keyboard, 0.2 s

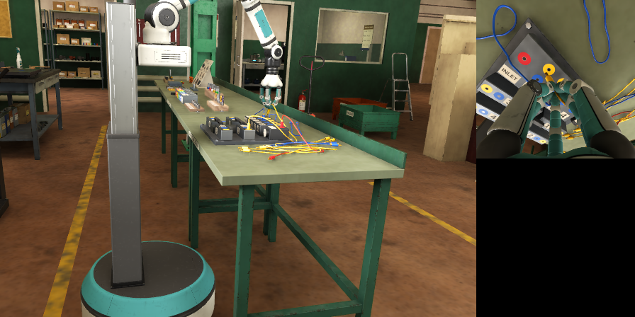R 168 264 1963, 0 100 0, 15 -1 -99, 7, tips 0 -12 148, 10 -3 145, 7 9 148, -6 8 148, -12 -4 147. Base. Camera 1259, 1 26 96, 100 -4 0

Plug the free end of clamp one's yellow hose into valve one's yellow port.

> d5 f7 x7
